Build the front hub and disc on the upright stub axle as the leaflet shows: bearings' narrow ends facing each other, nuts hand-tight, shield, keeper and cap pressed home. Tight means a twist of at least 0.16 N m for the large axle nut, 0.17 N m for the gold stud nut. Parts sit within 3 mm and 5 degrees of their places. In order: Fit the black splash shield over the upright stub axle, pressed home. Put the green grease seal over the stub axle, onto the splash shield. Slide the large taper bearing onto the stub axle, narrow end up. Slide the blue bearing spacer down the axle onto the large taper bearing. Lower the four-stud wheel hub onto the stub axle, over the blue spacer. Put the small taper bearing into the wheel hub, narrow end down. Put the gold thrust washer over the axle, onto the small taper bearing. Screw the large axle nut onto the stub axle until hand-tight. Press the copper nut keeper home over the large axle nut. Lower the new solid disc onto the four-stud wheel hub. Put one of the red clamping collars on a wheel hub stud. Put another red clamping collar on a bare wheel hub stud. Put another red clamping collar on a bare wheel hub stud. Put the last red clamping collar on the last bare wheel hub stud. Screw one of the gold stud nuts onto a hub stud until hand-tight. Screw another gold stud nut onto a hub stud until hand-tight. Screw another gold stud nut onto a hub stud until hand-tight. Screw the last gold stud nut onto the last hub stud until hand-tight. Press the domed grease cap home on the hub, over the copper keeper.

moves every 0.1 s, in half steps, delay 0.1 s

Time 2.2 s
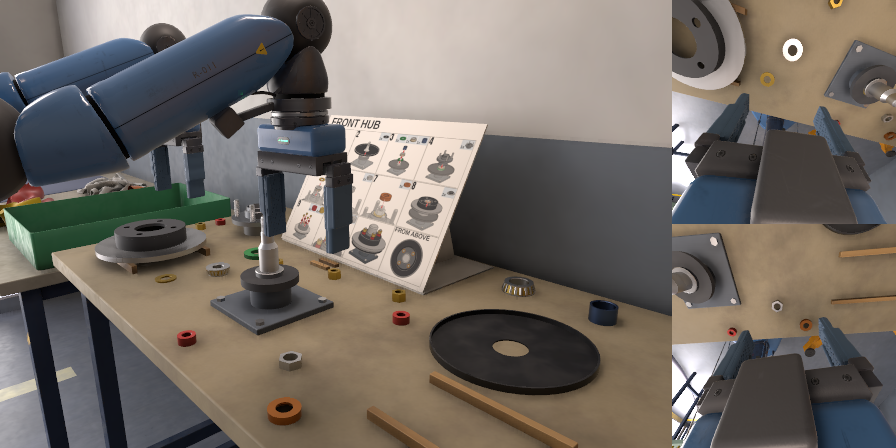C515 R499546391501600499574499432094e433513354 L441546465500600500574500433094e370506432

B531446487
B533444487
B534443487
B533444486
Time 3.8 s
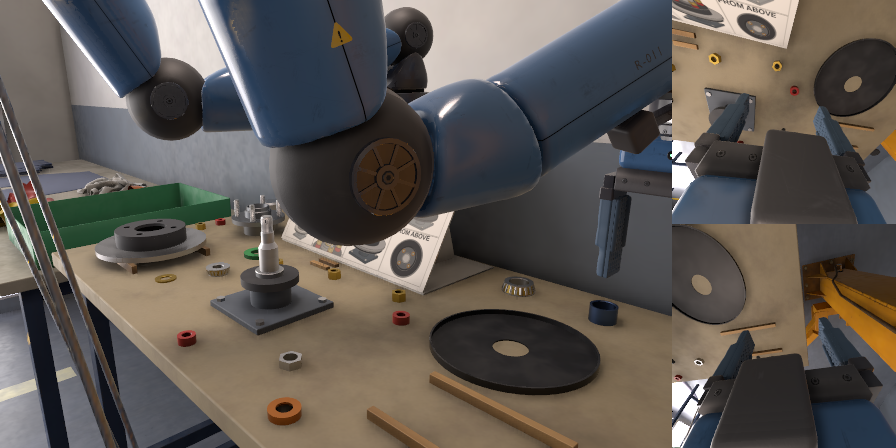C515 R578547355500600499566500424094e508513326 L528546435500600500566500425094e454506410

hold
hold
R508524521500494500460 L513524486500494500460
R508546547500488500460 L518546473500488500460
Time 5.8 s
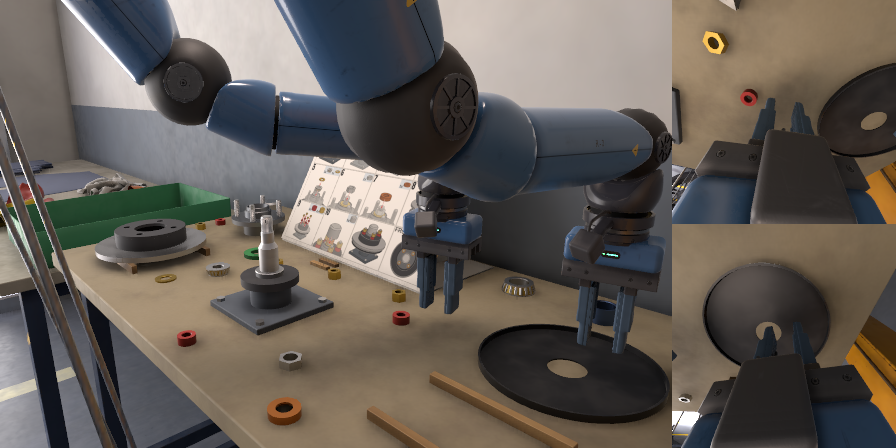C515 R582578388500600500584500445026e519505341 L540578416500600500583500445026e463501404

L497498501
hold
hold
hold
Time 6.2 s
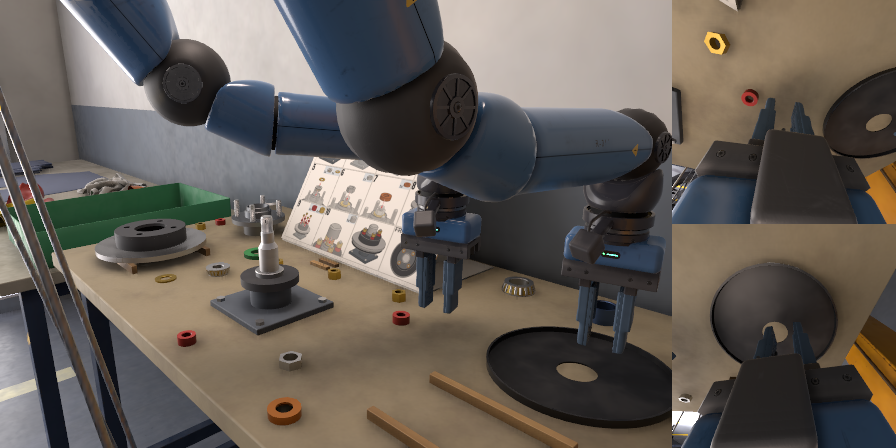C515 R582578388500600500584500445026e519506341 L539578416500600500583500445026e463501404

L500500500 B502501500
B508501500
B515501500
B520502500
B520502500
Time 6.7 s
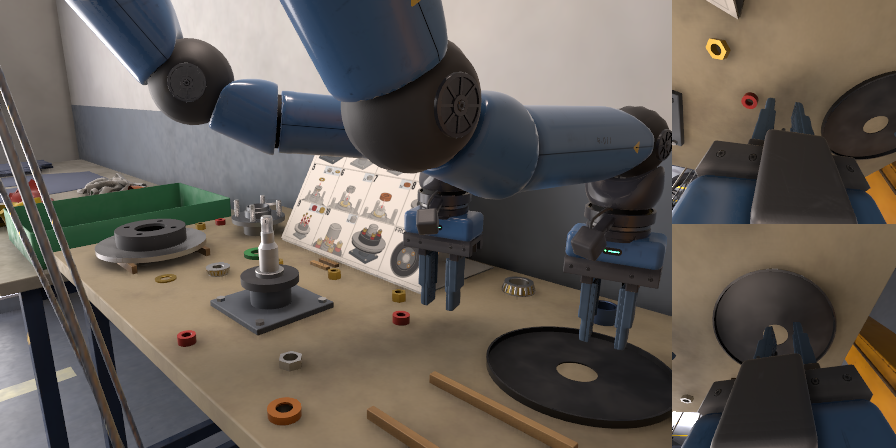C515 R585577391500600500584500445026e523506346 L542577419500600500583500445026e467501408

B516502500
B508501500
L493494495501500498500
hold
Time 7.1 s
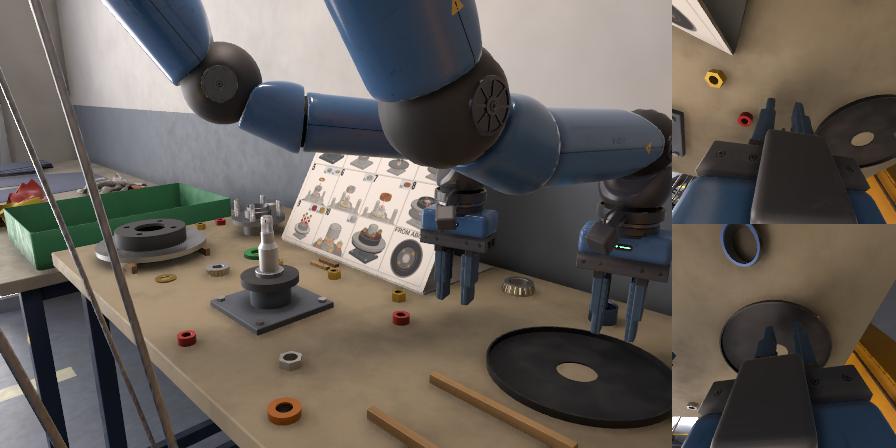C515 R590579397499600499584500445026e526505349 L547579425499600500583500445026e469501412

hold
hold
L505504504
hold
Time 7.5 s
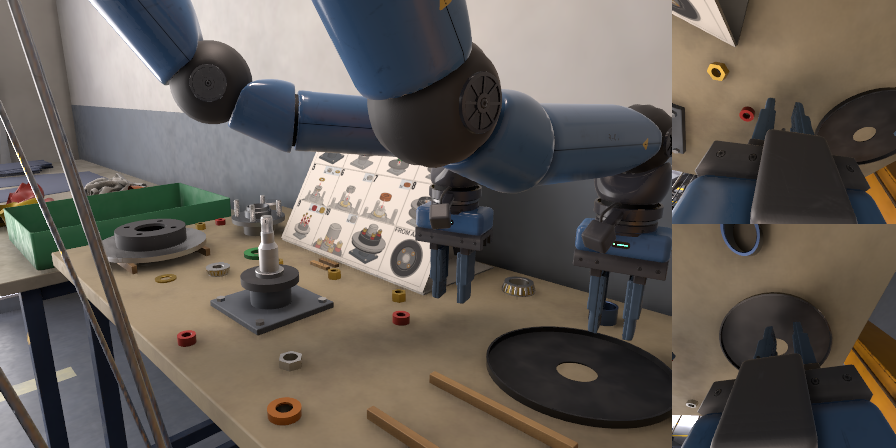C515 R588578395500600500583500445026e525506349 L546577423500600500583500445026e469501411

hold
hold
hold
R512496473500488500500 L502498470500492500500
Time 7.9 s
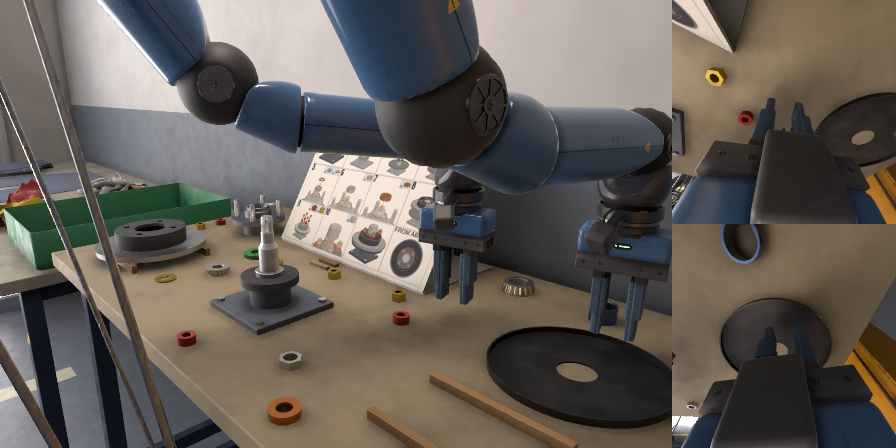C515 R589578396500600500584500445026e526505349 L546578424500600500583500445026e469501412

R531498450500474500500 L510498443500484500500
R540500439500470500500 L516500424500478500500
R540500439500472500500 L516500413500476500500
R531500450500480500500 L515500417500478500500
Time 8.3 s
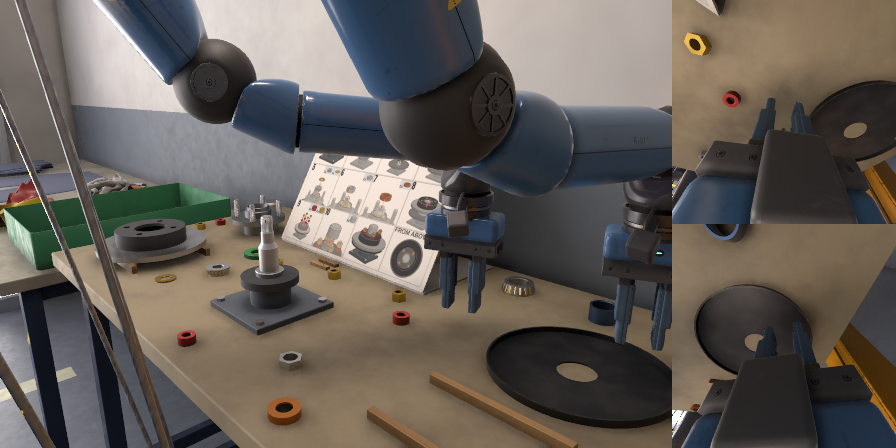C515 R594578387500600500591500458026e527506346 L548578413500600500589500454026e470501407

R520498465500488500500 L512498429501480498500
R510498482 L508498447501486498500
L503498462498494499500
L504498482
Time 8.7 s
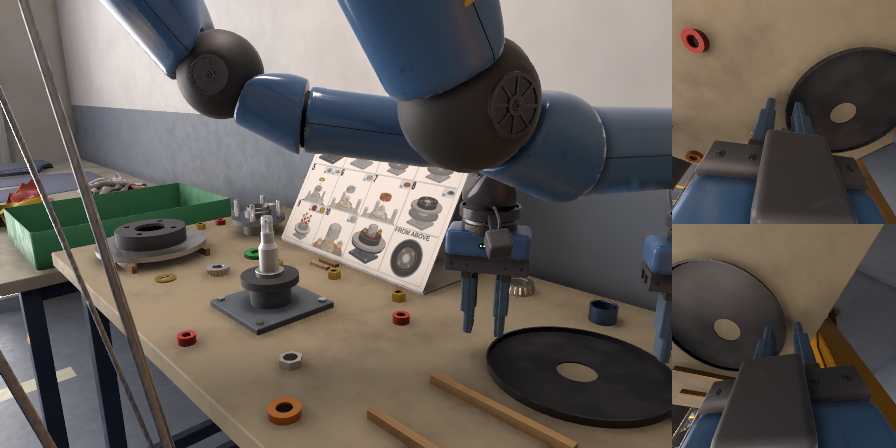C515 R599578378499600500595501468026e530505343 L551578396500600501595500468026e473498400

hold
L500500500
hold
hold
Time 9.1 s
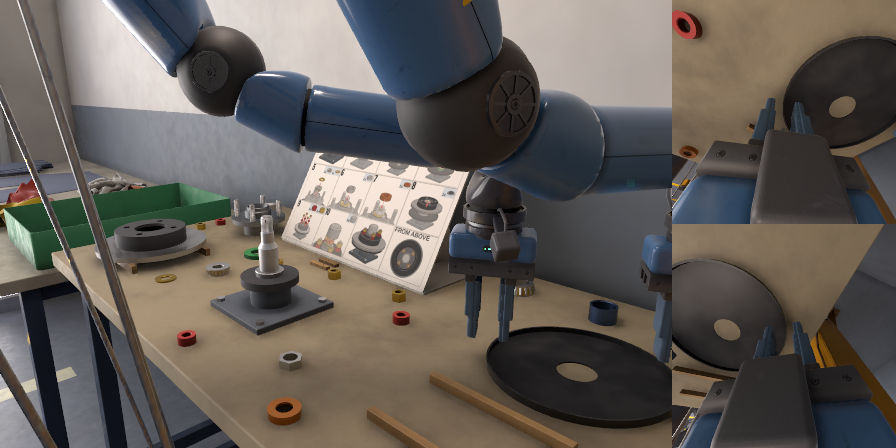C515 R600578379500600500595500468026e530505343 L551578395501600500595499468026e474498400

hold
hold
hold
L502500501
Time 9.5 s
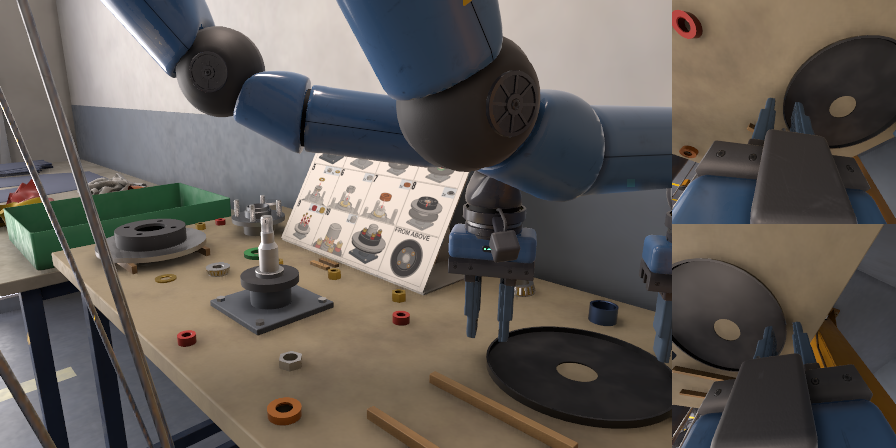C515 R599578379500600500595500468026e530505343 L551578395501600500595499468026e474498400

hold
hold
hold
R503518499501500498500 L501518498
R505536498 L503536499501500503500
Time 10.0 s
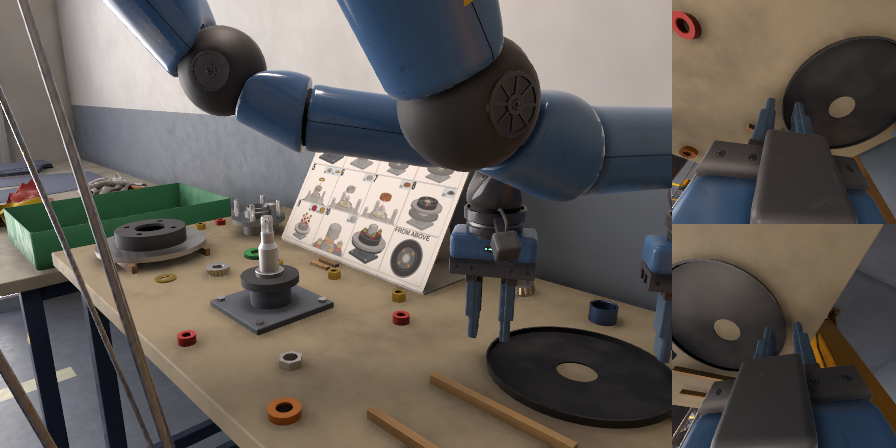C515 R600578379500600500595500468026e530505343 L552578395501600500595499468026e475497400

R505536498 L503536499
R503526499 L503526499
R500516500 L500514500
hold
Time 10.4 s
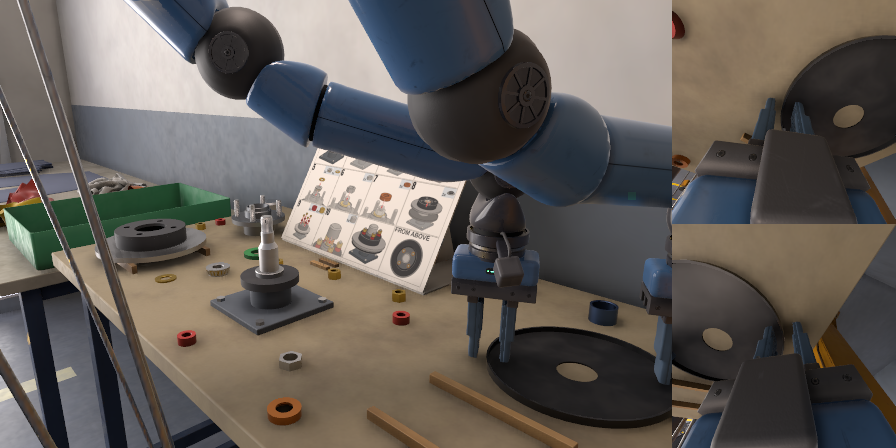C515 R600586378500600500595500468026e532504344 L552586395499600500595501468026e480493399

hold
R498498499500500500474 L500500500501500498474
hold
hold
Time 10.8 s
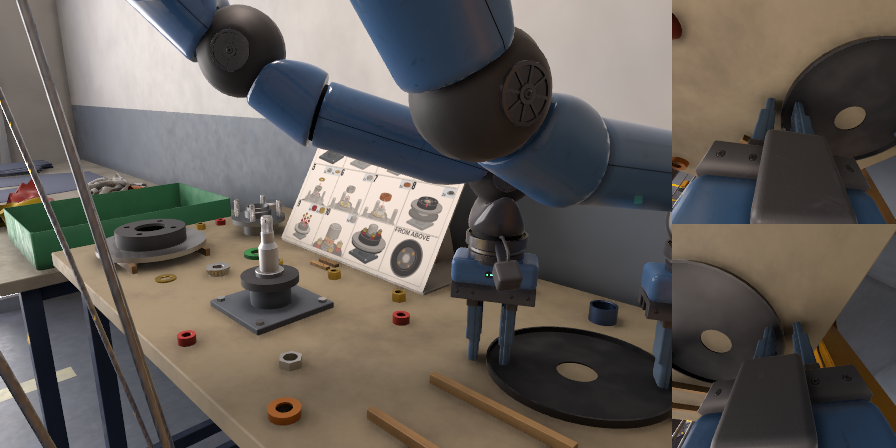C515 R600586378500600500595500468026e532504344 L552586395500600501595500468026e480493399

hold
hold
hold
L497500501499498502500
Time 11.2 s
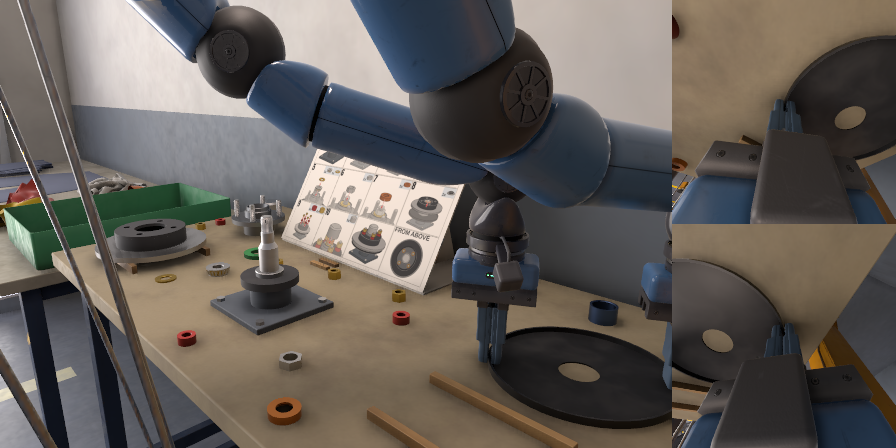C515 R600586379500600500595500468004e532504344 L552586395500600501595500468004e480493399

hold
hold
hold
R501478498 L497478503
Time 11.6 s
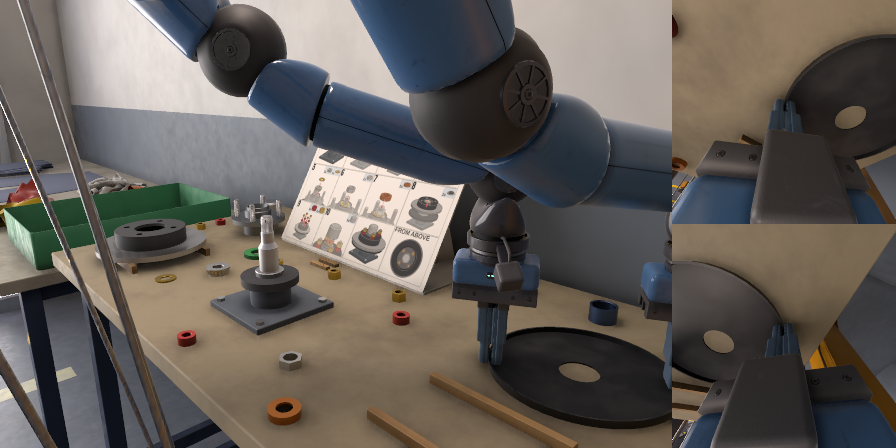C515 R600586379500600500595500467004e532504344 L552586394500600500595500468004e480493399

R501458498 L497458503
R501450498 L497452503
R501456498 L497458503
R501472498 L497474503
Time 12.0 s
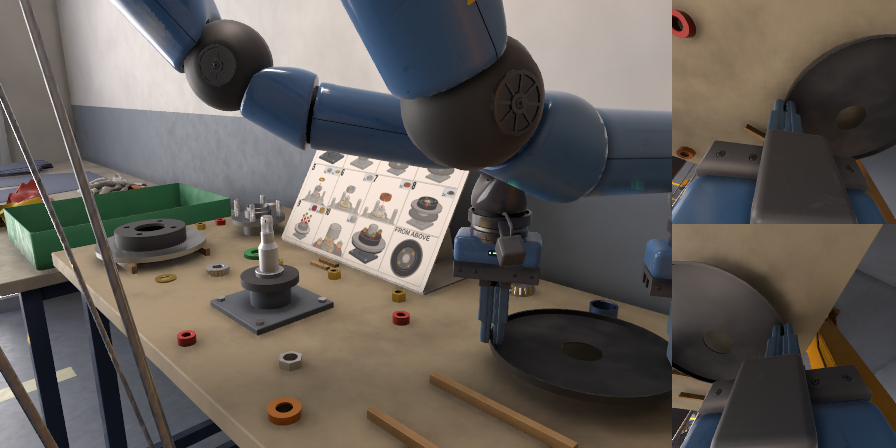C515 R600578379500600500595500467004e530505343 L552578394500600500595500468004e476497400

hold
hold
hold
hold
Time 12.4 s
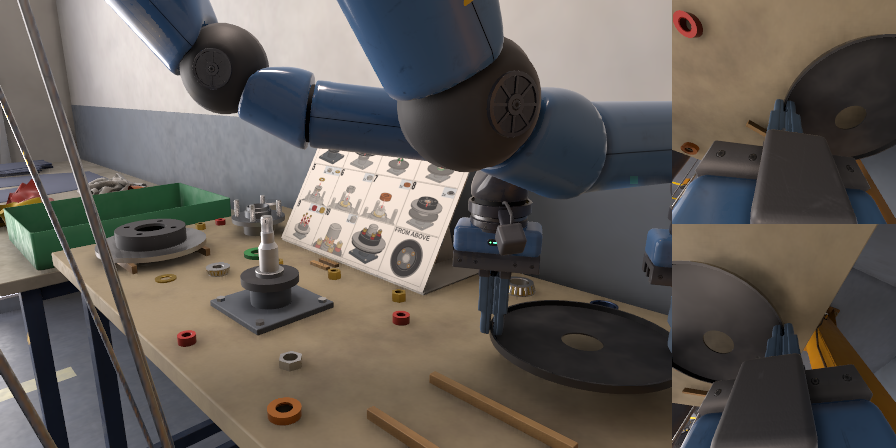C515 R600576379500600500594500467004e530505343 L552576395500600500595500468004e475497400

B496503500
B488509500
L493496501 B479516500
B471521500
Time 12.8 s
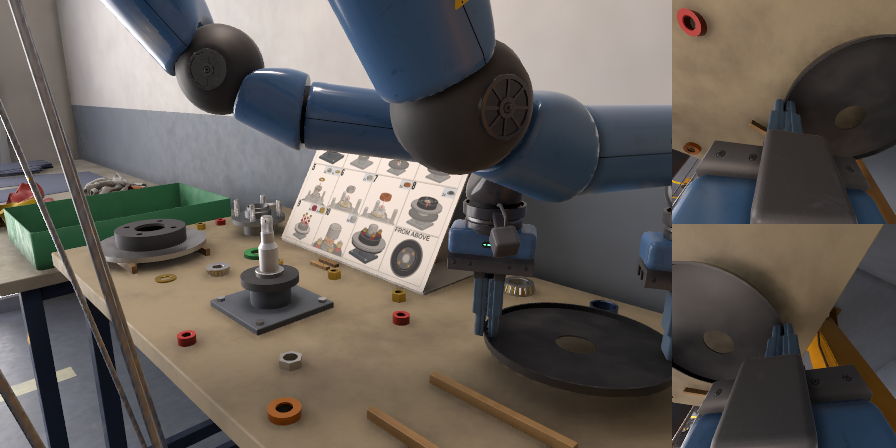C515 R597577378499600500594501467004e527505343 L549576394499600500595501468004e472497399

B464526500
B458530500
B455533500
B453534501
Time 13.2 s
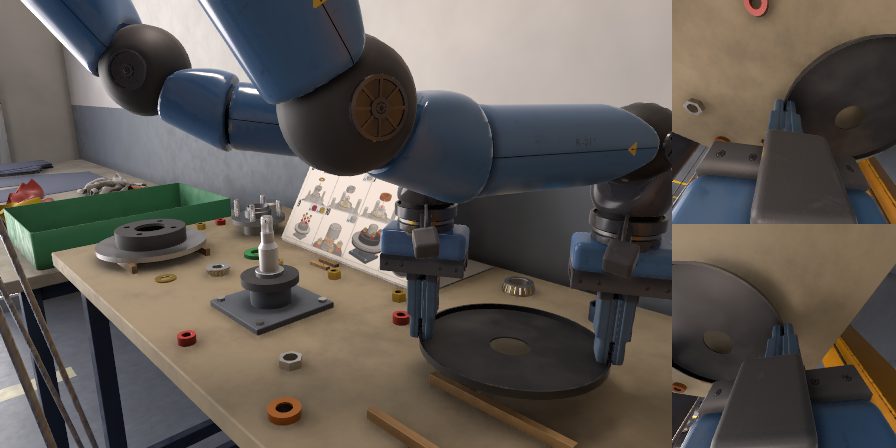C515 R572576376500600500595500467004e502505340 L524576392500600500595500468004e447497397

B453535501
B454534500
B457531500
B462527500
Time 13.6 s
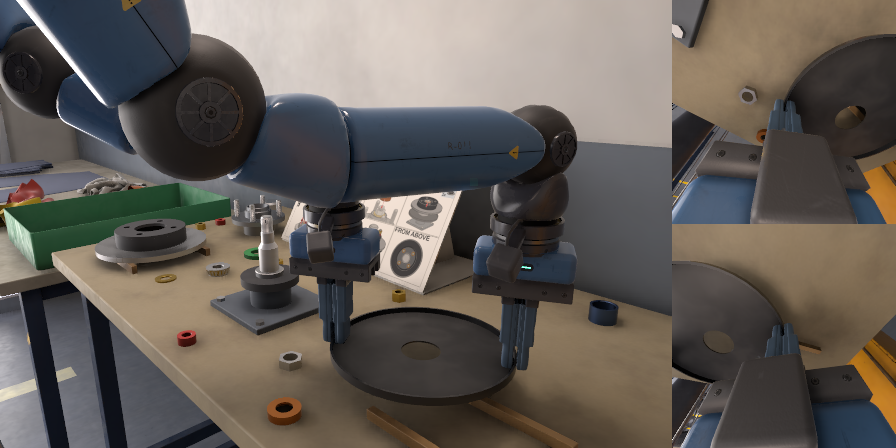C515 R547576374500600500595500467004e477505338 L499576390500600500595500468004e422497395

B468524500
B475519500
B483512500
B492505500
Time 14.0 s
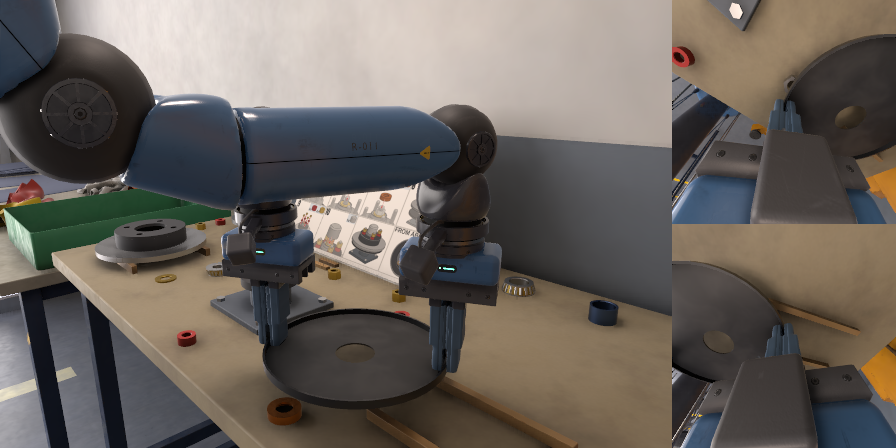C515 R532575373500600500595500467004e462505337 L484575388500600500595500468004e407497394

hold
hold
hold
hold
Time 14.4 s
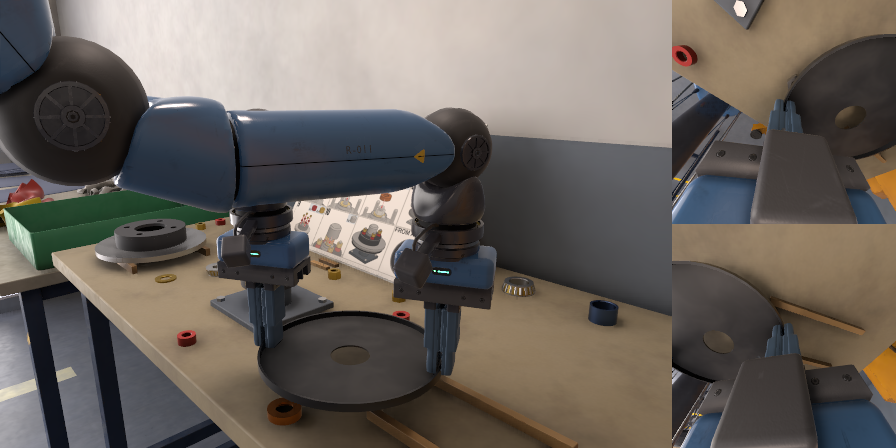C515 R533576373499600500595501467004e462505337 L485576388500600500595500468004e407497393

hold
hold
hold
hold
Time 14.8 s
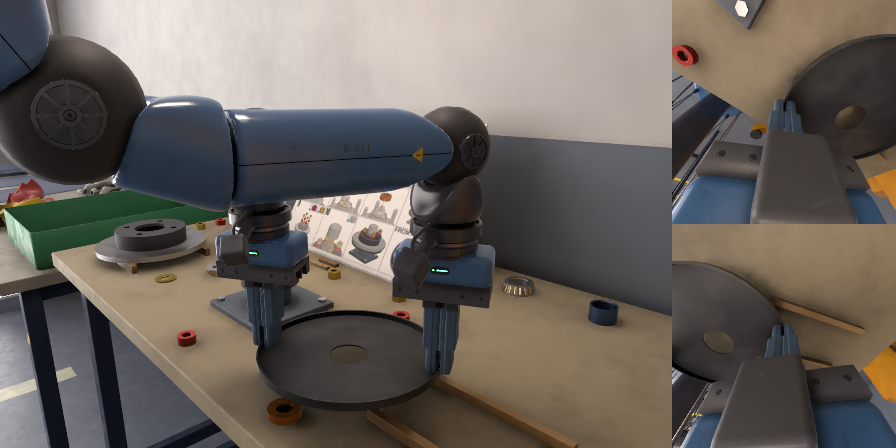C515 R532576373500600500595500467004e462505337 L484575388500600500595500468004e407497393

hold
R496488509500500500500 L496488509500500500500
R487472520 L487472520
R478456534 L478458534
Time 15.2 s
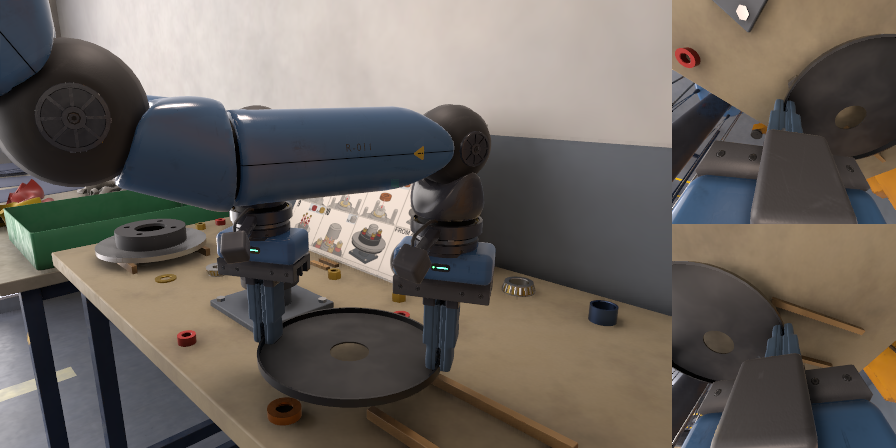C515 R531574375500600500594500467004e461506337 L484573390500600500595500468004e404499394

R474446543 L474446543
R471436551 L471436551
R470430554 L471430555
R470428559 L470428559
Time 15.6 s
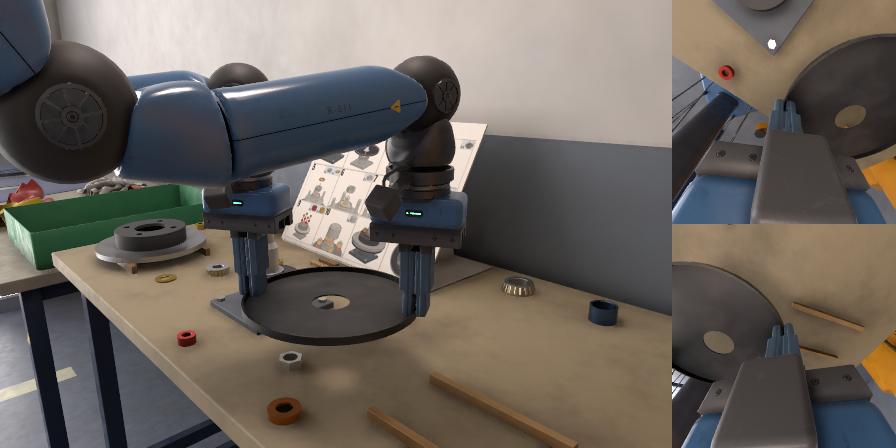C515 R525560386500600500594500467004e459505341 L477560401500600500595500468004e397504399

R470430559 L470430559
R466434562 L466434562
R462444566 L464444567
R458466575 L458466575
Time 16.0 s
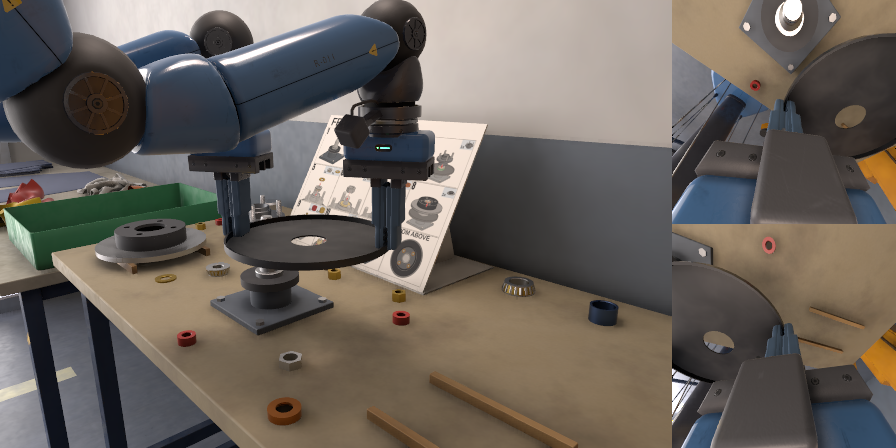C515 R518546399500600500594500467004e459503348 L470546415500600500595500467004e393506404

R455486583 L455486583
R454498585 L456498585
R457500582502498501500 L457502584
R461502573 L461504573
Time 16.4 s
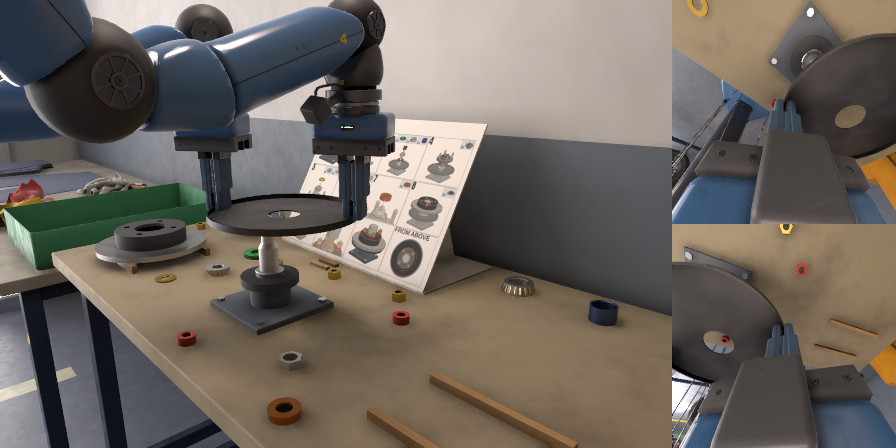C515 R508545418500600500594500467004e457499358 L460545434500600500595500467004e387509409

R467504560 L467504560
R477502542 L477502542
R483502528 L483502528
R492500514 L492500514
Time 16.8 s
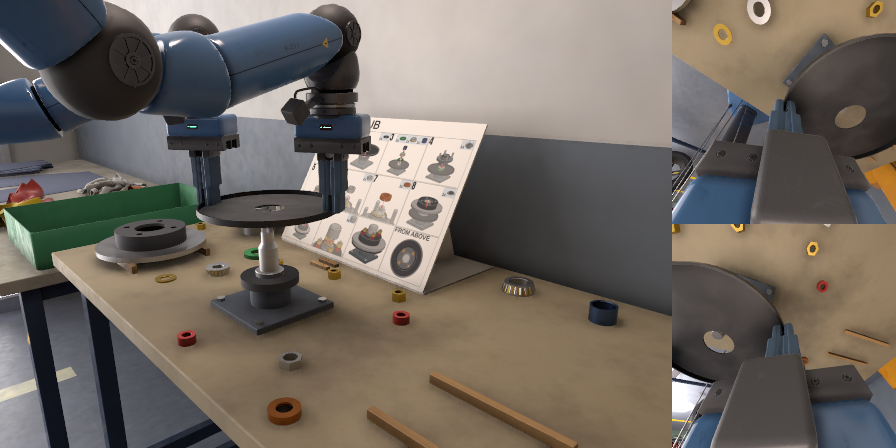C515 R503546428500600500594500467004e456496364 L455546444500600500595500468004e384509412

hold
hold
hold
hold
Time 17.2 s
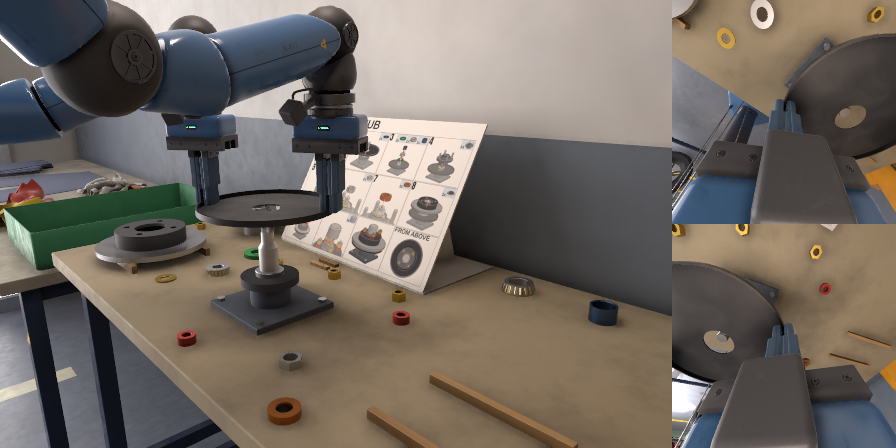C515 R502546429500600500594500467004e456496364 L455546445500600501595500468004e384509413

R498498499 L498498499
R496496498 L496498498
hold
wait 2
R497520501 L498520499
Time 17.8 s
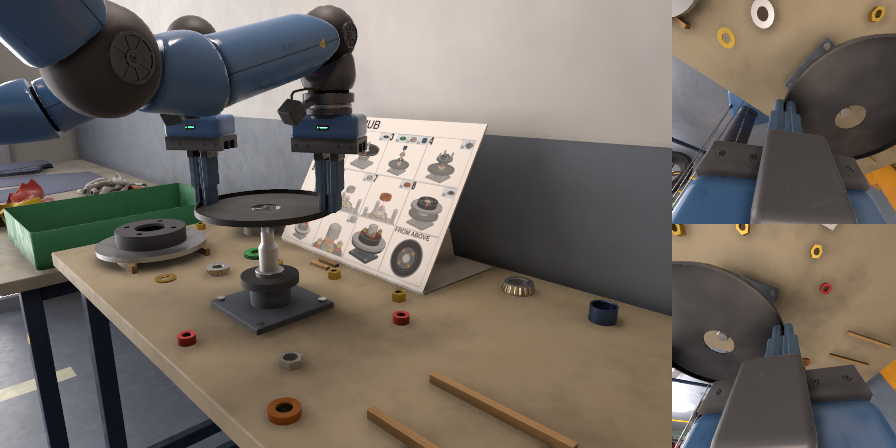C515 R502546429500600500594500467004e456496364 L454546444500600500595500468004e384509412

R495542502 L496542500
R496556500 L496556500
R498560499 L497560501
R498562499 L498562499
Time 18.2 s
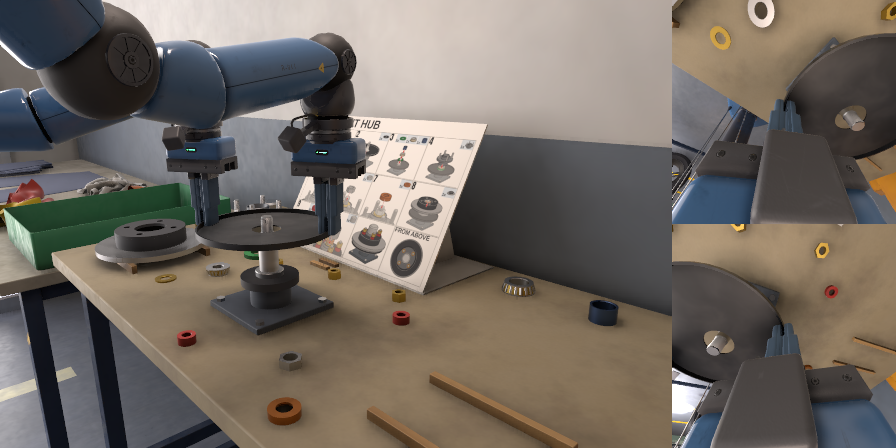C515 R502558429500600500595500467004e456496364 L454558445500600500595500468004e382511412

R498558499 L498558499
R500544500 L500544500
R501528498 L500530500
R501516498500500500500 L500516500
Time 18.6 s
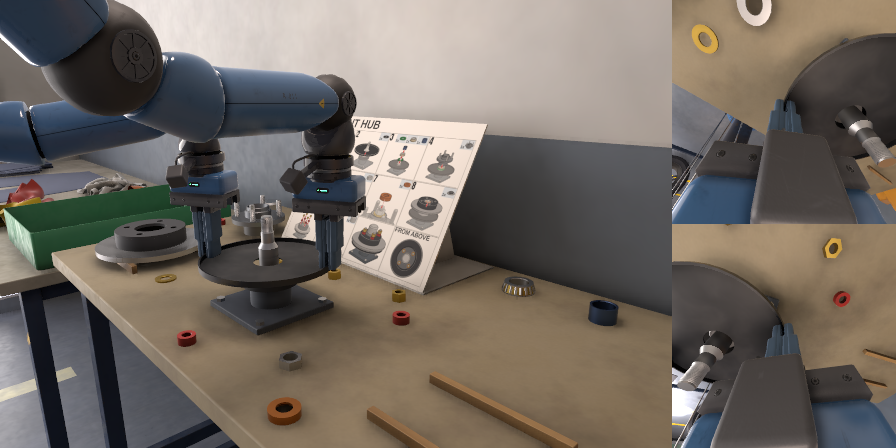C515 R502569429500600500595500467004e456495365 L454569445500600500595500468004e381511411

R498508499 L498510499
R500504500 L498506499
R498506499 L498508499
R498508499 L498508499
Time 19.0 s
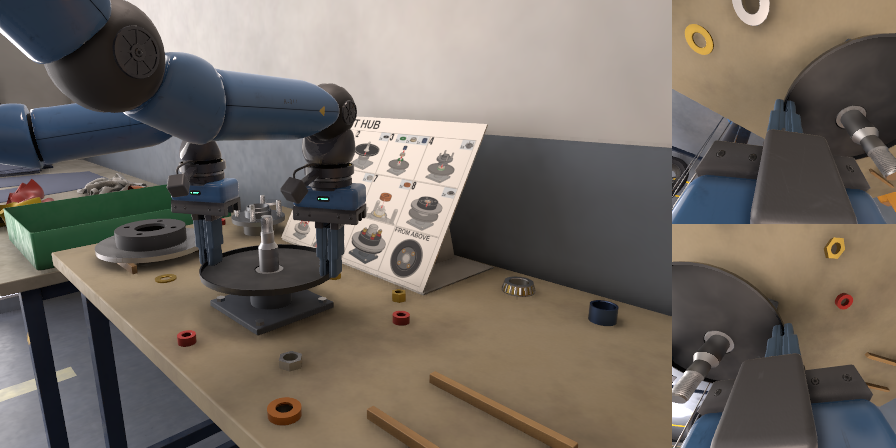C515 R502571429500600500595500467004e457495365 L454570445500600500595500468004e381511411

R498506499 L498506499
R498502499
hold
L498502499
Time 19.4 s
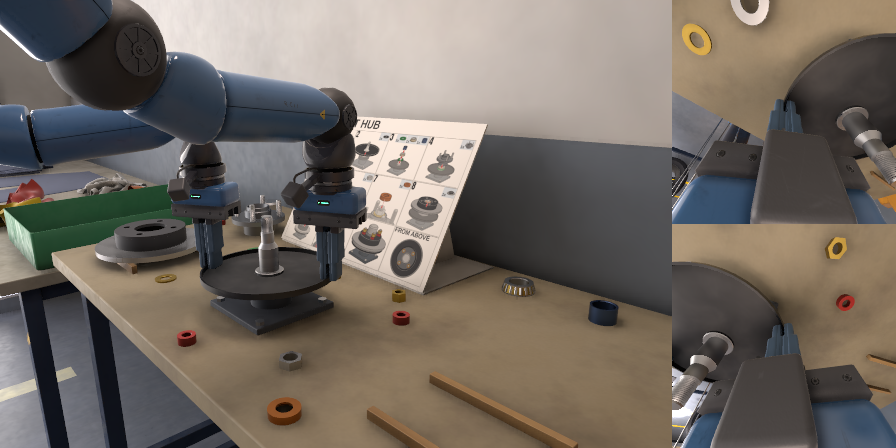C515 R502572429500600500595500467004e457494366 L454572445500600500595500468004e381511411

hold
R498502499
R498508499 L498508499
R498514499 L498512499
R498518499 L498518499
R498522499 L498522499
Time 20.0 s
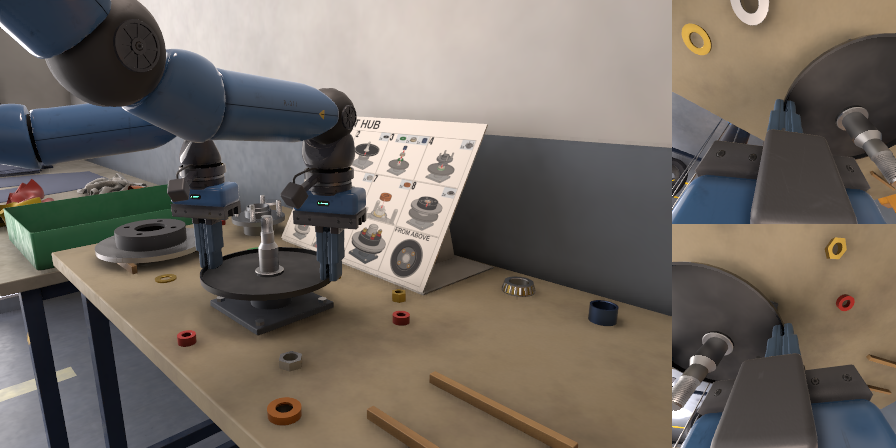C515 R502572429500600501595500467004e457494366 L454572445501600501595500468004e381511411

R496522498
R496520498
R496510498 L496510498
R496500498 L496500498
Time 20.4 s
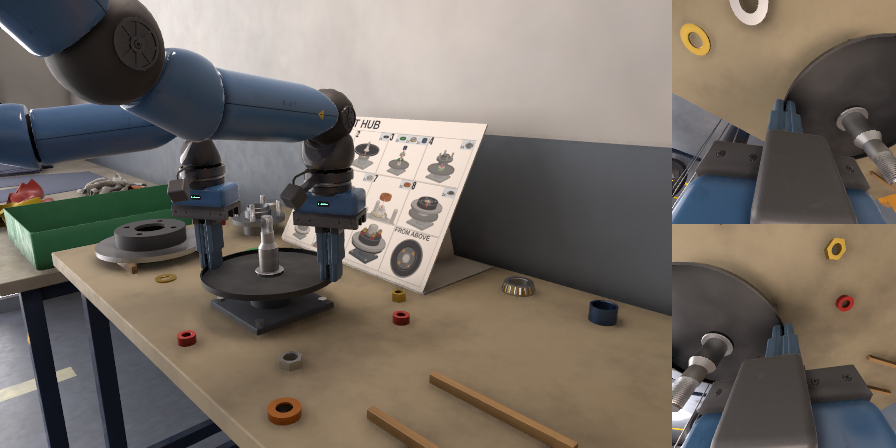C515 R502572429501600501595500467004e457494366 L454572445501600501595499468004e381511411

R496496498 L496496498
R496494498 L496494498
hold
hold
